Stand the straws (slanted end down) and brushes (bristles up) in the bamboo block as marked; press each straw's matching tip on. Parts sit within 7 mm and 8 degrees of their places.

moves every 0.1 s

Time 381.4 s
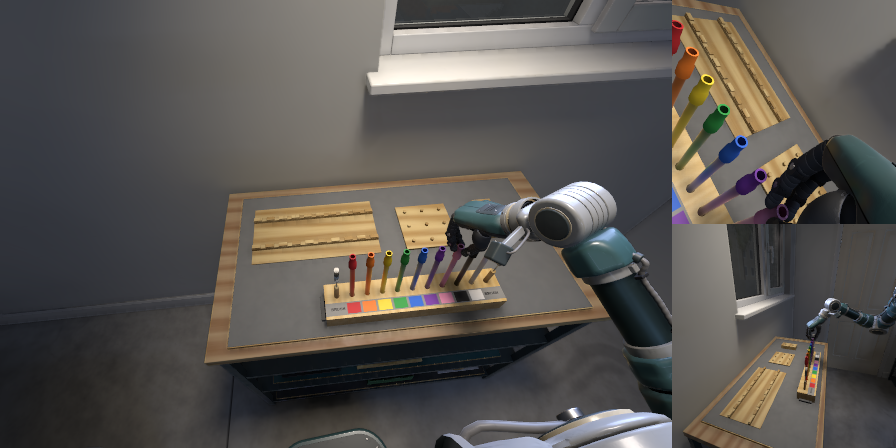C553 R564619332505600503446500584003t515537624i524556625m506555625r490543556l478541551e609601243 E490552

R499500499501498499500
R498503499
Rt501509497m500496498
R499501499t501507498i498494498m500497498
hold
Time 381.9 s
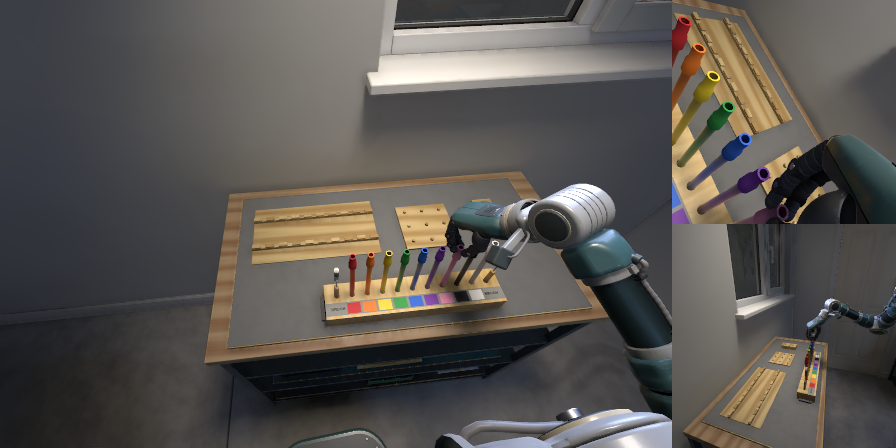C553 R564620332506600504444500583004t515537624i524556625m506555625r490543556l478542550e609601242 E490552

hold
R499500499t500504499i499497499m500498499
R499501499t500501500i501500500m500500501
Rt500499500i500501500m500501500
R498501499t500499500i500502500m500502500
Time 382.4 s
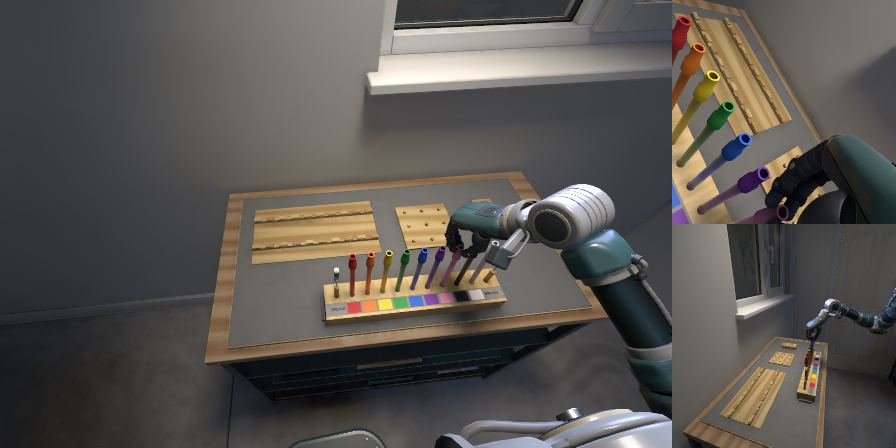C553 R565620332506600504444500583006t515536624i525557625m506555626r490543556l478542550e609601242 E490552

R498501500t500498500i500502500m500503500
Rt500497500i500503500m500503500
R499499500t500496500i500503500m500504500
Rt500498500i500503500m500504500r500498502l500499501
Rr500498506l501498505
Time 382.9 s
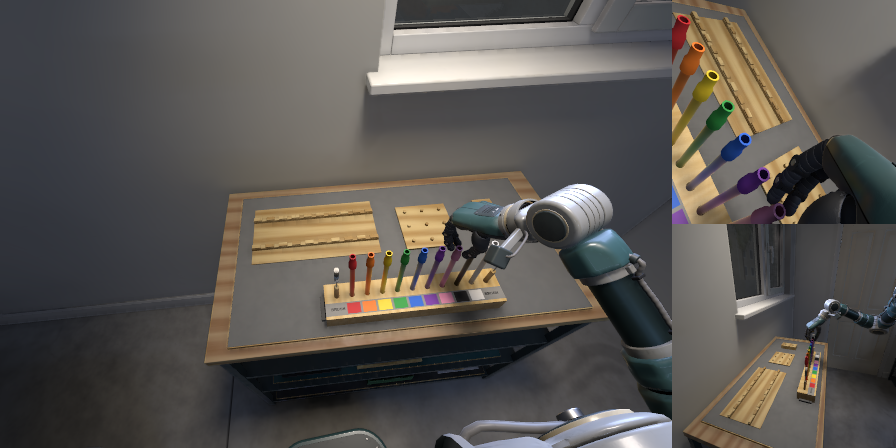C553 R564621332506600504444500583014t515532624i524561625m506560625r490542556l478541551e609601242 E490552

Ri499501500r500500505l500499504
Rr500499503l501499506
R498499498499502501500r500500502
R498498498499505502500l501499504
R498498497499506502500r500500502l500500502
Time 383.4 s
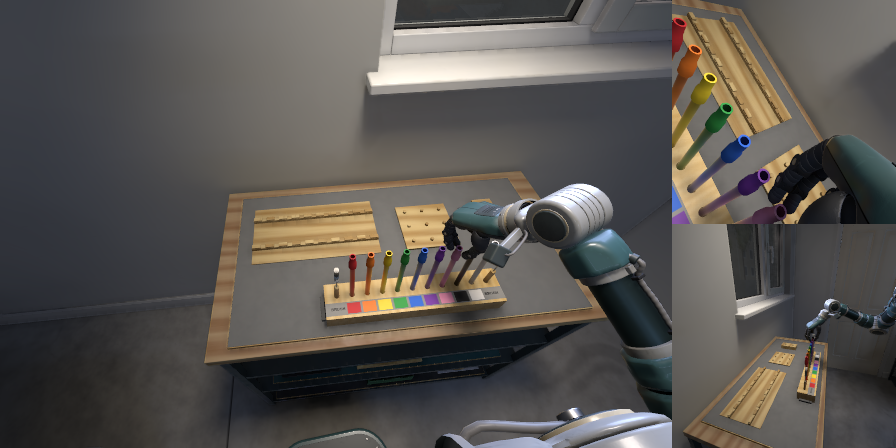C553 R564620332504600503447500585015t515532624i523562625m506562625r490541562l479539558e609601242 E490552

R498498497499506502500r500500502
Rr500500502l500500501
Rr500500502
hold
hold
Rt500505500i500495500m501495500
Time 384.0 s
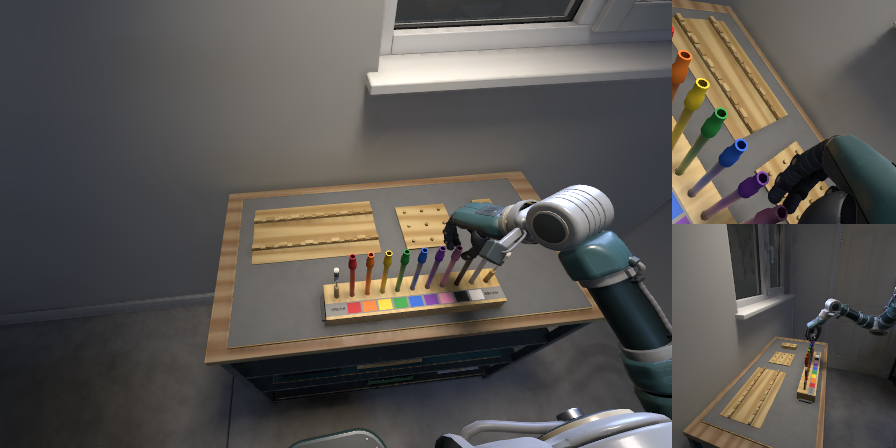C553 R564620331503600501452500587015t515532624i523562625m506562625r490541565l479539560e608602242 E490552

R499500499
Rt500505500i500494500m500495500
Ri500494500m500494500
Rt500502499i500498499m500499499
Rt501507497i499497498m500498498r500500499l500500499
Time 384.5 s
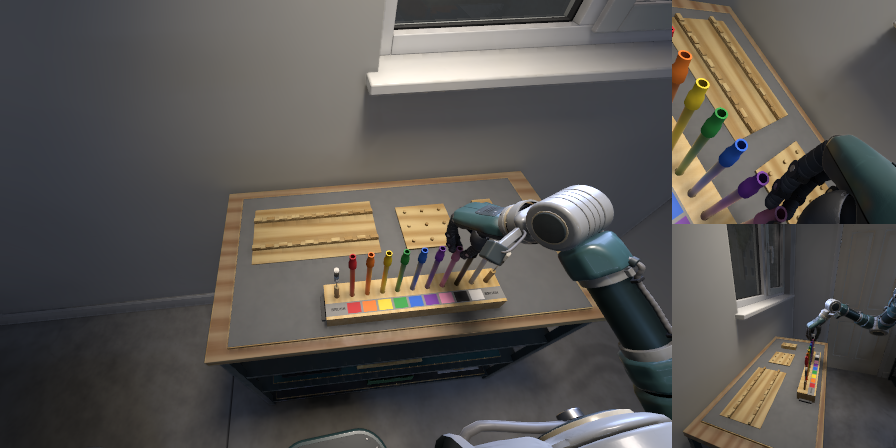C553 R564620331503600501452500587007t515535625i524556626m507556626r490541565l479539560e608602242 E490552

Rt501513496i499497498m499497498r500500497l501500497
Rt502513496i499495498m499495498
Ri499494498r500500497l501501497
Rr500500497l501500497
Ri498493498
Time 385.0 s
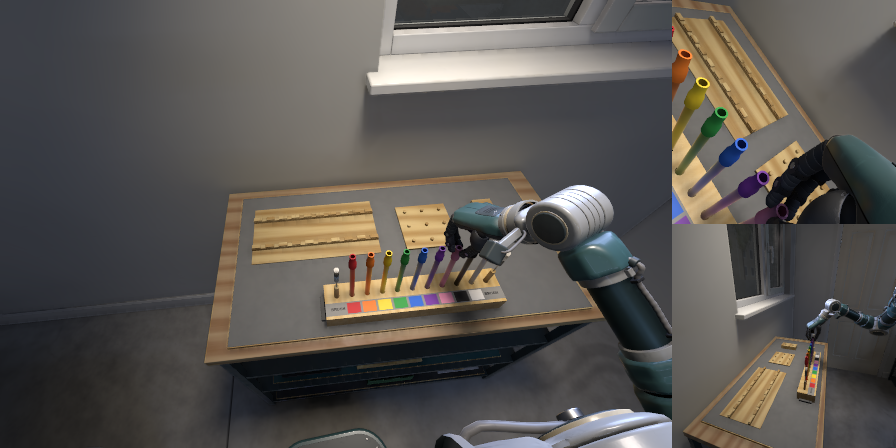C553 R564620331503600501452500587004t515537624i524557625m506556625r491540561l479539555e608602242 E490552

Rt501511497r499500497l500500498
hold
Rr500501497l500500498
hold
Ri499493497r500501498l500501498
hold
R500499499501501499500
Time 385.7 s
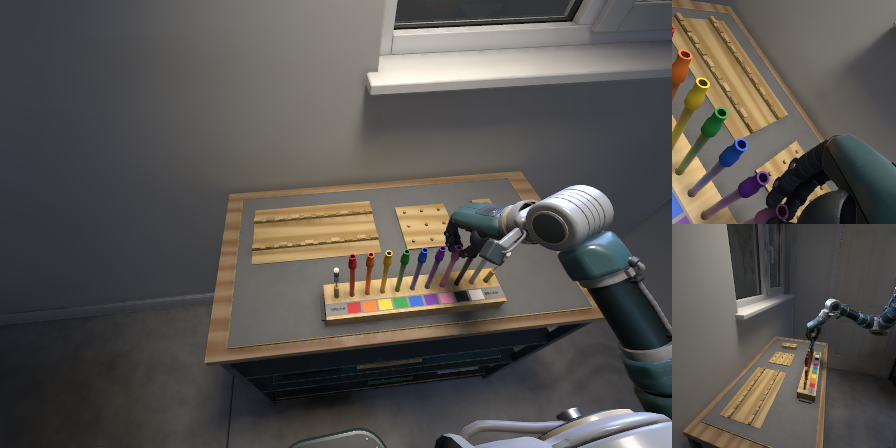C553 R564620331503600502452500588004t515538624i524557625m506556625r490541557l479540552e608602242 E490552

R501497500502504498500r499501499l500501499
R501496500503504498500
R501497499503503498500
R500500499
R499503499500501499500
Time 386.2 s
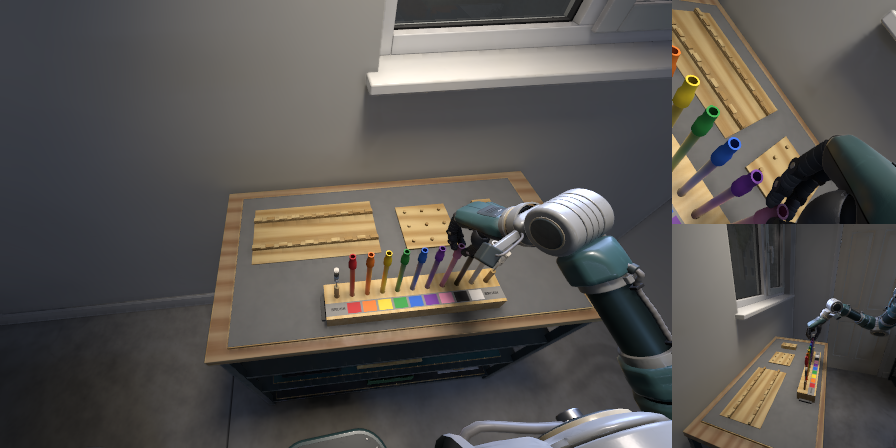C553 R565620332506600505456498590004t515538624i524557625m506556625r490542556l478541551e608603241 E490552

R499503500
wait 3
R499500499t501505498i499496499m500498499
R499501499t500499500i500499500m500499500
Ri500501500m500501500
Rt500499500i500502500m500502500
R498500500t500499500i500503500m500503500
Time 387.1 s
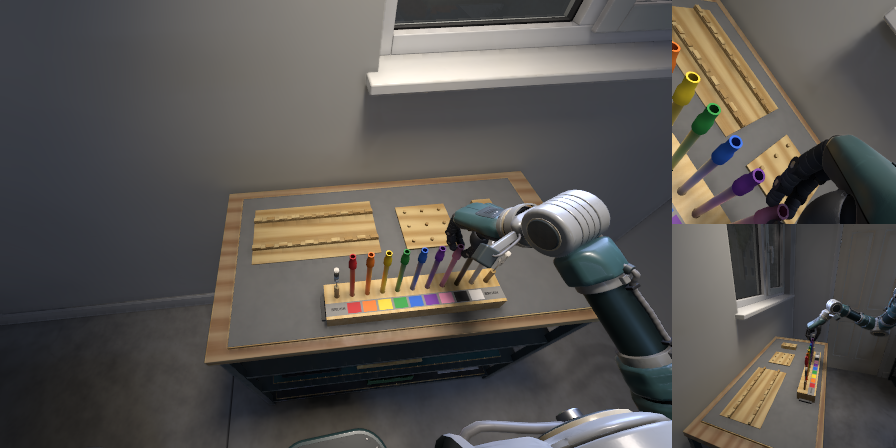C553 R565621332506600504457499590008t514536624i524559626m506557625r490542556l478541551e608603241 E490552

Rt500497500i500503500m500503500
Rt500496500i500504500m500504500
Ri500502500
Rr500498503l501498503
Rm500501500r500498506l501498505
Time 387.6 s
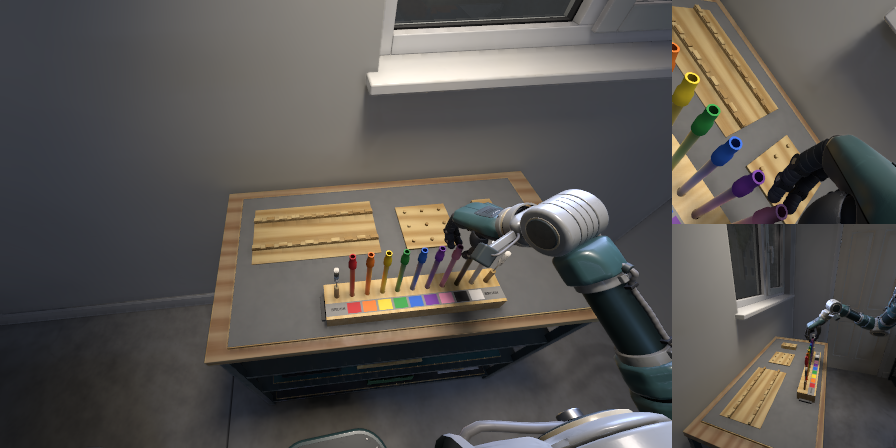C553 R564621332506600504457499590015t514532624i524562625m506562625r490541558l478540553e608603241 E490552

Rr500499505l500499504
Rr500500503l500500502
Rr500501504l500500502
R499500499500498501500
R498499499499495501500t501500500r500500502
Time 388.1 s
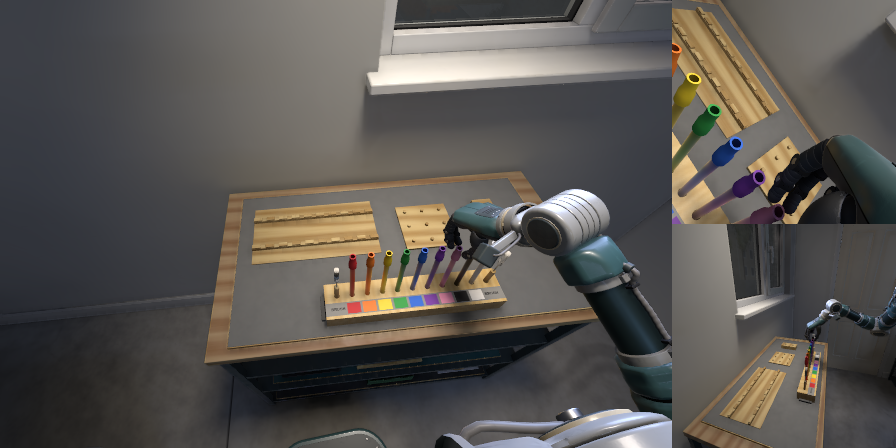C553 R564621332505600504455498589016t514532624i524562625m506562625r490541564l478539557e608603241 E490552

R498499498498493501500r500500502l501500502
R498498497498492502500
R498499497498493502500r500500501
R498499498498495501500l500500501
hold
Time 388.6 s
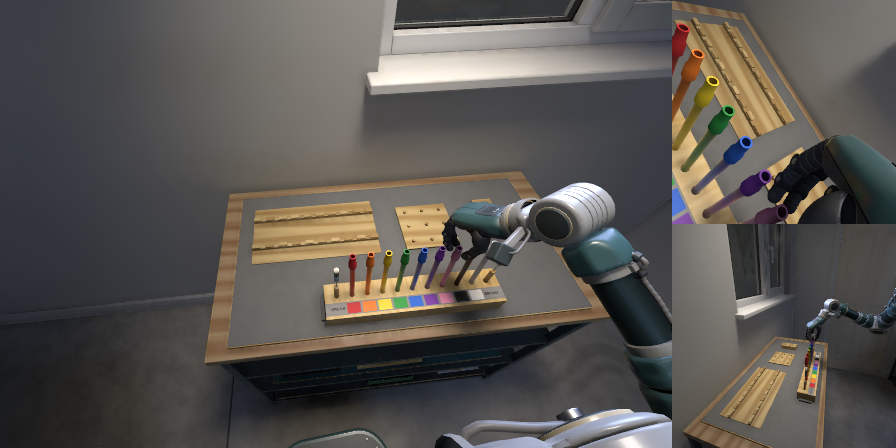C553 R564620331503600501445501583016t515532624i524562625m506562625r490541566l478539559e609601243 E490552

R499499499500499500500
hold
hold
Rt500504500i500495500m501496500
Rt500505500m501495500
Rt500505500i500494500m500495500
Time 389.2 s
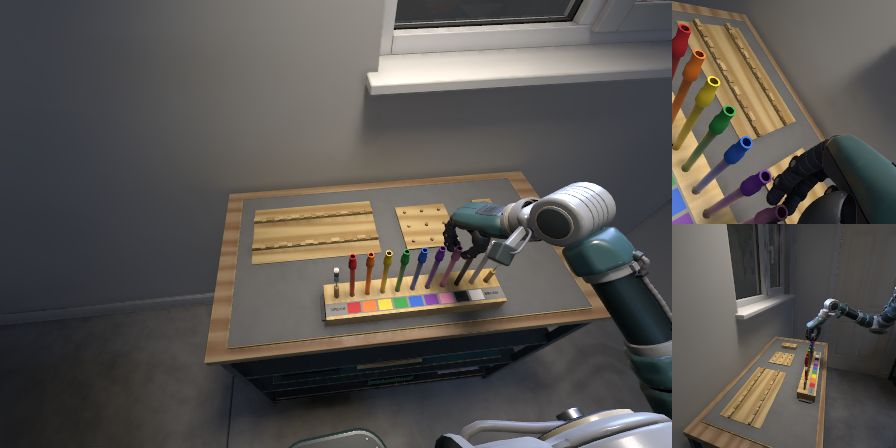C553 R564620331503600501444500583012t515533624i524560626m506560625r490541566l478539559e609600243 E490552

Rt500505500i500494500m500495500
Rt500499500i499499500m500495500
Rt500503499i499498499m500499499
Rt501509497i499496498m499498498r500500499l501500499
Rt501512496r500500497l501500497
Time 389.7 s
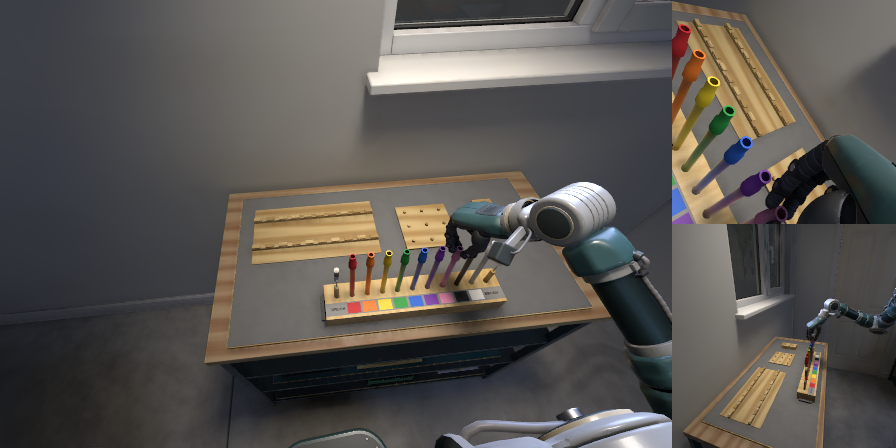C553 R564620331503600501444500583006t515535625i524556626m506556625r490541566l478539559e609600243 E490552

Rt501510497m500497498
Ri498495498r500500497l501500497
Ri498494498m500497499r500500497l501501498
Rl501501498
Rr500500497l500500498
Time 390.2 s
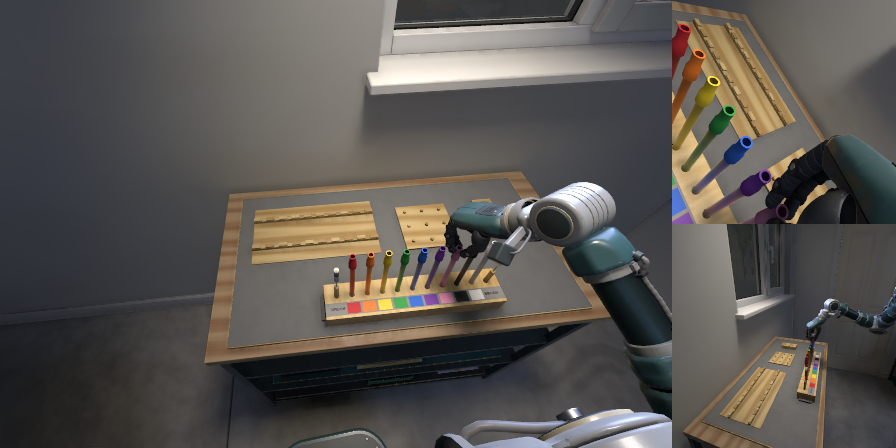C553 R564620331503600501444500583004t515537624i524557626m506556625r490541561l479540555e609600243 E490552

hold
Rt501509497r500501497l500500498
Rl500501498
Rt501510497m500496498r500501498
R499499499500501500500i499493498r500501498l500501499
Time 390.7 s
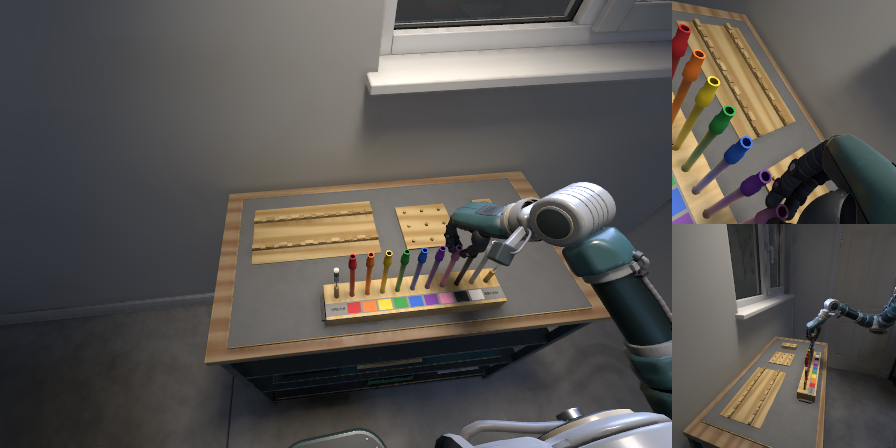C553 R564620331503600501444500583004t515537624i524557626m506556625r490542557l478541552e609600243 E490552

R500498499501503499500l500501499
R500498500502506498500r500501499
R500498500503507498500
R500498499503506498500t502511496
hold
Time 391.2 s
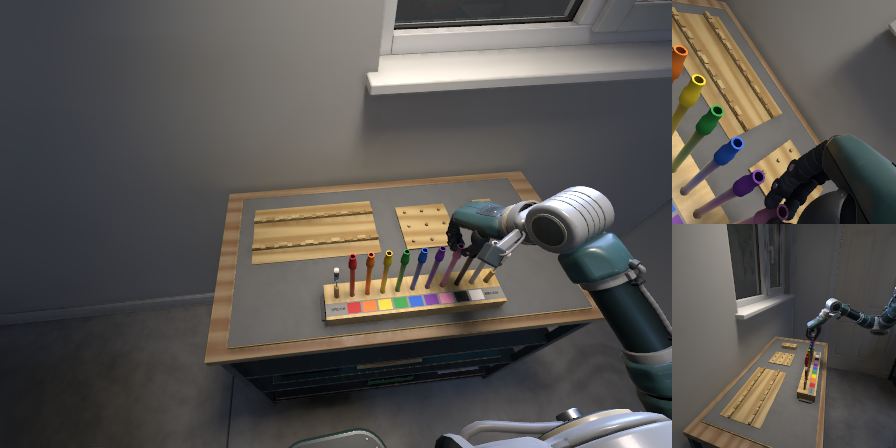C553 R564620332505600505453499588004t515537624i525556626m506556625r490542556l478542551e609602242 E490552

R500500498i498493497
R500502499500501499500
R499503499t502512496
hold
R498500499
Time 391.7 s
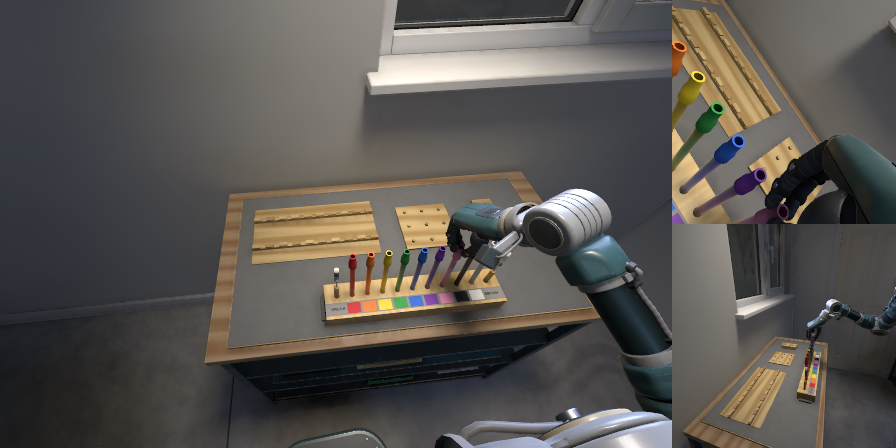C553 R565620332506600504454499589004t515537624i525556625m506555625r490542556l478542551e608602241 E490552

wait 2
Rt501507498i499496499m500497499
R499501499t500501500i500499500m500499500
Rt500499500i500501500m500501500
R499501500t500499500i500501500m500502500
Rt500498500i500502500m500503500
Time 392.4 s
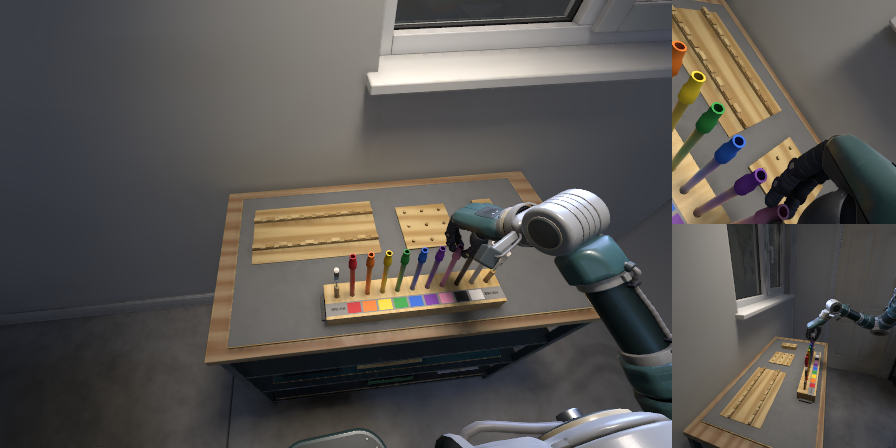C553 R565621332506600504454499589007t514535624i525558626m506557625r490542556l478542551e608602241 E490552

R498500500t500498500i500503500m500503500
Rt500496500i500504500m500504500
Rt500498500i500504500r500499502l500499501
Ri499503500r500497503l501497503
Rt501499500i499501500m500501500r500498506l501498505
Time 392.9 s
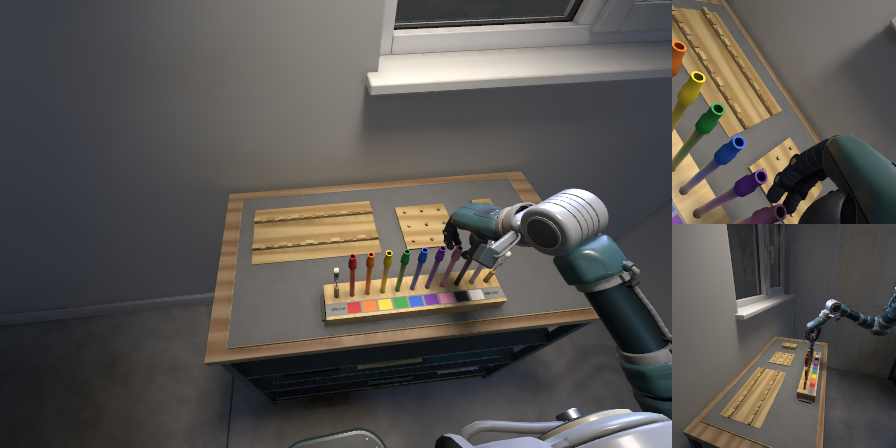C553 R564621332506600504454499589015t514532624i524563626m506561625r490540559l479539553e608602242 E490552

Rm500501500r500499504
Rr500500503l500500502
R499499499500499500500r500500502l500500502
R499499499500497501500r500500502
R498499498499496501500r500500502l500500502
